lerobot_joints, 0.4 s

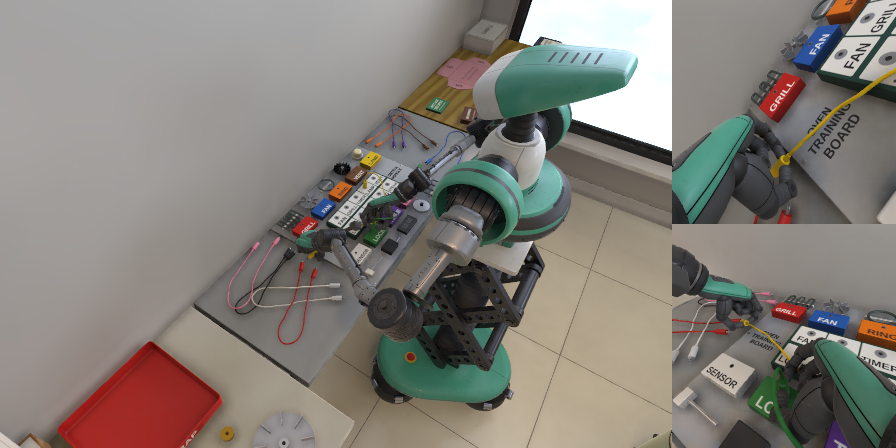R joints 39 36 -81 118 11 -43 94, 325 108 865, -16 63 -76, 97 23 -1, 3, tips 19 34 106, 20 59 108, 7 45 63, -10 43 56, -22 42 51. L joints 8 67 -31 114 41 -43 21, 437 286 835, 3 6 -100, -94 35 -1, 1, tips 18 -35 106, 18 -58 108, 7 -45 63, -10 -43 56, -22 -42 51. Torso joints 317. Base. Camera -98 951 1942, 37 -55 -75, -83 -56 0
{"right_j1.pos": 38.8, "right_j2.pos": 35.9, "right_j3.pos": -81.2, "right_j4.pos": 118.2, "right_j5.pos": 10.9, "right_j6.pos": -42.8, "right_j7.pos": 93.8, "right_grip.pos": 3, "right_thumb_x.pos": 19.4, "right_thumb_y.pos": 33.9, "right_thumb_z.pos": 105.6, "right_index_x.pos": 19.7, "right_index_y.pos": 59.4, "right_index_z.pos": 107.9, "right_middle_x.pos": 6.5, "right_middle_y.pos": 44.6, "right_middle_z.pos": 62.9, "right_ring_x.pos": -10.4, "right_ring_y.pos": 42.5, "right_ring_z.pos": 55.7, "right_little_x.pos": -22.0, "right_little_y.pos": 42.0, "right_little_z.pos": 50.9, "left_j1.pos": 8.0, "left_j2.pos": 66.8, "left_j3.pos": -30.7, "left_j4.pos": 113.7, "left_j5.pos": 41.1, "left_j6.pos": -43.5, "left_j7.pos": 21.5, "left_grip.pos": 2, "left_thumb_x.pos": 18.0, "left_thumb_y.pos": -35.2, "left_thumb_z.pos": 106.0, "left_index_x.pos": 18.3, "left_index_y.pos": -58.2, "left_index_z.pos": 107.5, "left_middle_x.pos": 6.7, "left_middle_y.pos": -45.0, "left_middle_z.pos": 62.6, "left_ring_x.pos": -9.8, "left_ring_y.pos": -42.8, "left_ring_z.pos": 56.1, "left_little_x.pos": -21.8, "left_little_y.pos": -41.7, "left_little_z.pos": 50.9, "t1.pos": 317.0, "forward.pos": 0.0, "left.pos": 0.0, "turn_left.pos": 0.0}

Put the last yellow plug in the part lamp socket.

{"right_j1.pos": 43.8, "right_j2.pos": 29.0, "right_j3.pos": -83.9, "right_j4.pos": 119.9, "right_j5.pos": 11.0, "right_j6.pos": -63.6, "right_j7.pos": 88.6, "right_grip.pos": 8, "right_thumb_x.pos": 19.4, "right_thumb_y.pos": 31.4, "right_thumb_z.pos": 105.4, "right_index_x.pos": 19.7, "right_index_y.pos": 62.2, "right_index_z.pos": 107.9, "right_middle_x.pos": 6.5, "right_middle_y.pos": 44.7, "right_middle_z.pos": 62.9, "right_ring_x.pos": -10.6, "right_ring_y.pos": 42.8, "right_ring_z.pos": 55.4, "right_little_x.pos": -21.3, "right_little_y.pos": 41.1, "right_little_z.pos": 51.5, "left_j1.pos": 8.0, "left_j2.pos": 66.8, "left_j3.pos": -30.7, "left_j4.pos": 113.7, "left_j5.pos": 41.1, "left_j6.pos": -43.4, "left_j7.pos": 21.5, "left_grip.pos": 0, "left_thumb_x.pos": 18.9, "left_thumb_y.pos": -43.7, "left_thumb_z.pos": 102.4, "left_index_x.pos": 20.3, "left_index_y.pos": -47.3, "left_index_z.pos": 100.6, "left_middle_x.pos": 6.7, "left_middle_y.pos": -45.1, "left_middle_z.pos": 62.5, "left_ring_x.pos": -9.9, "left_ring_y.pos": -43.0, "left_ring_z.pos": 56.1, "left_little_x.pos": -21.5, "left_little_y.pos": -41.7, "left_little_z.pos": 50.8, "t1.pos": 317.1, "forward.pos": 0.1, "left.pos": 0.1, "turn_left.pos": 0.0}
